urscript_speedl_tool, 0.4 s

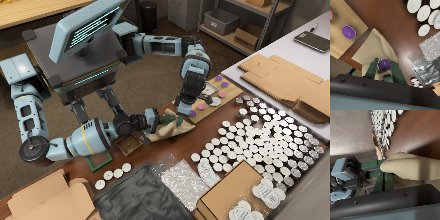R 18 683 537, 91 25 32, -24 97 -8, 3. L 53 695 544, -20 98 -7, -25 -12 -96, 36. Base. Camera 789, -1 76 65, 100 2 0

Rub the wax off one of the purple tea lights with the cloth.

speedl(in_tool([0.000, 0.000, 0.000, 0.00, 0.00, 0.00]), a=5) # right
rq_move(246) # right
speedl(in_tool([0.060, -0.033, -0.027, 0.00, 0.01, -0.42]), a=5) # left
rq_move(182) # left
set_base([0.000, 0.000, 0.000])
